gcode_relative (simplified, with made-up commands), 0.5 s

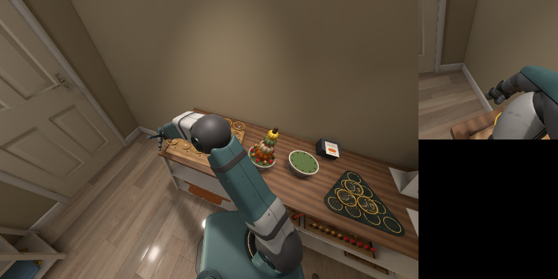R 513 533 199, -13 35 -93, 94 35 0, 91, tips 15 -7 124, 21 96 127, 4 101 125. Base. Camera 17 181 858, 63 6 -77, 10 -100 0

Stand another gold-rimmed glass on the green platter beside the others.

G91 G1 X-0.3 Y0.6 Z-0.2
M100 (base) 0.0 0.0 -12.4
